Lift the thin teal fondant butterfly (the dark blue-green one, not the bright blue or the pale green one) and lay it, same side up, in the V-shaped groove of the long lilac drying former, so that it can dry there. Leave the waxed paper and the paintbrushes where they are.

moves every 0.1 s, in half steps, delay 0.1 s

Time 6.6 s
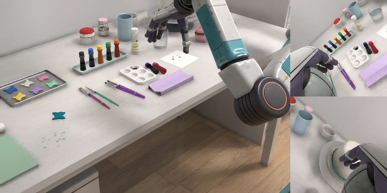C532 R551612622500600500432500574093t515490622i521603619m504605623r487605619l472601598e641589635 L517610502500600500568500426093t515510622i521397619m504395623r487394619l472398598e565617433

hold
R500498500 Lm500501500
Li498500500m500515501r500508502l500502501
Li496500500m500539494r500536501l501519507
Li495500500m501558477r501559485l504543503
Lm502553465r503562465l509561482
Li498500500m502532470r505541461l509550468
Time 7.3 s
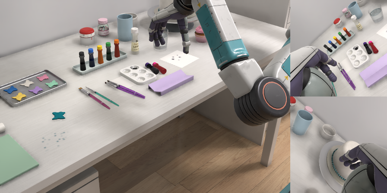C532 R551612622500600500432500574093t515490622i521603619m504605623r487605619l472601598e641589635 L517610502500600500568500426068t515510622i516397619m505457599r489459600l477451597e565617433

Lr503518470l507528469
Lm501504493r501503488l503509482
Lm500501497r500502494l502502494
L485502495500494500500t500496500i500503501r500501497l501501497
L455510490500486500500t500493500i499506502l501500499
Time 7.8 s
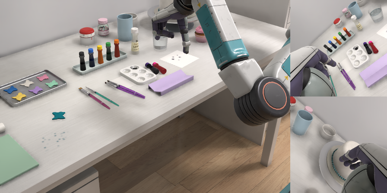C532 R551612622500600500432500574093t515490622i521603619m504605623r487605619l472601598e641589635 L516610502500600500569500427064t515509622i516397619m506464587r491468580l482467571e565617433

L428520485500478500500t500490500i499509503
L410526482500472500500t500489500i499510503
L400526480500468502500t500489496i500510497
L396528477500468502500t500488489i500511491
L396528477500468502500t500490487i501511486
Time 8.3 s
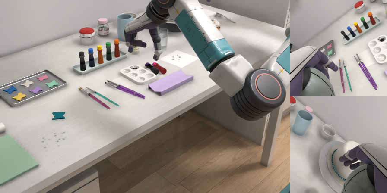C532 R551612622500600500432500574093t515490622i521603619m504605623r487605619l472601598e641589635 L491617497501600500585499447040t515492618i515412619m506463587r491469579l482468571e561612435

L396528479500468502500t501491488i502510486
L398528480500468502500i502509491
L398526480500466502500t501494496i501504496
L396526477500466502500i499499500
L396528479500468502500t500492498i500505498m500501498r500501497l501500499
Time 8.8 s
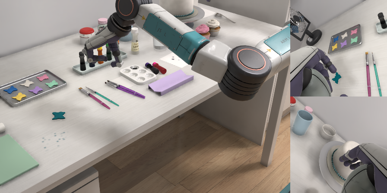C532 R551612622500600500432500574093t515490622i521603619m504605623r487605619l472601598e641589635 L463625492501600500597499475023t517482606i517423605m506463587r491469579l482468571e552598441

L396530479500468502500t500499500i500502500m501500500r500500499l501500500
L396528479500466502500t500497500i501504499m500501500r500500499e450428574
L400534480499466504500t500501500i500499501m500500501l500500501
L410548482500468502500i500499500
L433554488502474502500
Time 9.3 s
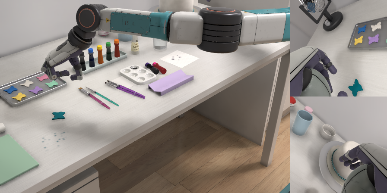C532 R551612622500600500432500574093t515490622i521603619m504605623r487605619l472601598e641589635 L436635486502600500600498506019t516479605i517425605m506464587r491469578l482468570e538581464

L464558496501482504500
R502498498 L484542497499490504500
L496518499
hold
hold
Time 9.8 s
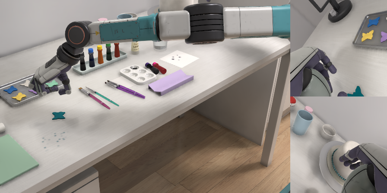C532 R551612622500600500432500574093t515490622i521603619m504605623r487605619l472601598e641589635 L431644486500600500599500514020t516479605i517425605m506464587r491469578l482468570e535585473

L500502498
L505518495
L511538494e504502489
L514552490e502504490
L512552492e501510494
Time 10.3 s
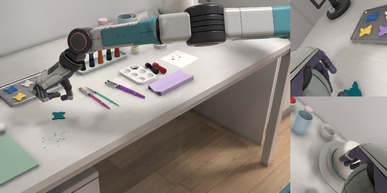C532 R551612622500600500432500574093t515490622i521603619m504605623r487605619l472601598e641589635 L432651485500600500599500514020t516479605i517425605m506464587r491469578l482468570e535585471

L509544494e496510501
L505532497e494504509
L502516500
L500504500500498500500
L500496500
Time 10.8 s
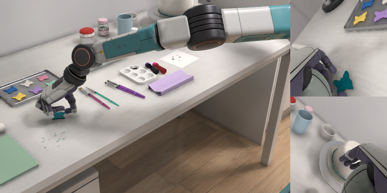C532 R551612622500600500432500574093t515490622i521603619m504605623r487605619l472601598e641589635 L433659484500600500599500515020t516479605i517425605m506464587r491469578l482468570e535587472

L500496500500500500500
L500498500
hold
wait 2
L502498500
hold
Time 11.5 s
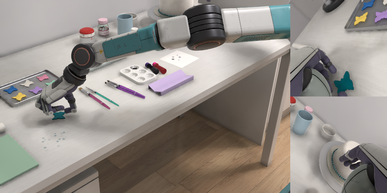C532 R551612622500600500432500574093t515490622i521603619m504605623r487605619l472601598e641589635 L433659484500600500599500515020t516479605i517425605m506464587r491469578l482468570e535587472

hold
hold
L500500500
L500504500
L500506500
L500508500
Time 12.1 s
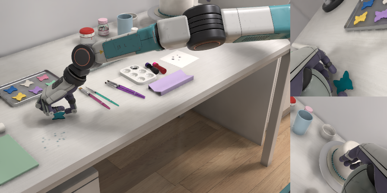C532 R551612622500600500432500574093t515490622i521603619m504605623r487605619l472601598e641589635 L433660484500600500599500515020t516479605i517425605m506464587r491469578l482468570e535587472

L502510500
L502510500
L500510498
L500510498
L502514498
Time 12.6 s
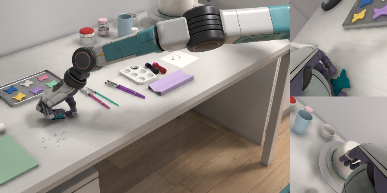C532 R551612622500600500432500574093t515490622i521603619m504605623r487605619l472601598e641589635 L433662484499600500599501515019t516479605i517425605m506464587r491469578l482468570e535588473

L500500500
hold
Lt500501500i499500501
L502500498
hold
hold
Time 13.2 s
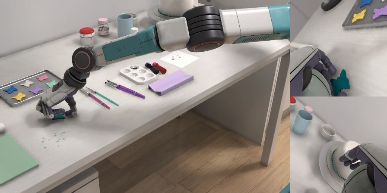C532 R551612622500600500432500574093t515490622i521603619m504605623r487605619l472601598e641589635 L433661484500600500599500515020t516480605i517425605m506464587r491469578l482468570e535588473

Lt500497499i500503500
Lt501496499i501505500
Lt501496499
Lt501496499i501505500
Lt500497500i500505500
Lt500497500
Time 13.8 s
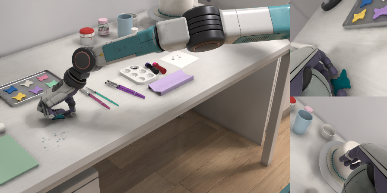C532 R551612622500600500432500574093t515490622i521603619m504605623r487605619l472601598e641589635 L433662484500600500599500515011t517474604i518432605m506464587r491469578l482468570e535588473

Li500504500
Lt500497500i500504500
Lt500497500i500504500
Lt500497500i500504500
Lt500501500i500501500
L502502500t501498498i501503498m500501498r500501497l501500498
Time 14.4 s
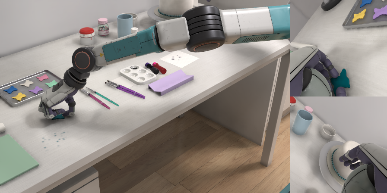C532 R551612622500600500432500574093t515490622i521603619m504605623r487605619l472601598e641589635 L433661484500600500599500515006t517471605i518436605m506464587r491469578l482468570e535588473

L502504500i501503498m500502496r500501496l502501496
Lt501496498i501504498m500502496r500501496
Lm500502496r500501496l502501496
Lm500502496r500501496l501501496
Lm500501496r500501496
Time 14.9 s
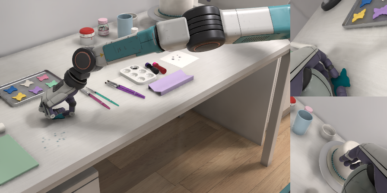C532 R551612622500600500432500574093t515490622i521603619m504605623r487605619l472601598e641589635 L433662484500600500599500515004t519470604i519437603m506467581r492470574l483469565e535588473

L500504498t499497498m500501496r500501496l501500497
Lm500501496r500501496l501500497
hold
Lm500500497r500501496
hold
Lm500500498r500500497l500499499
L500498500i500504500m500500498
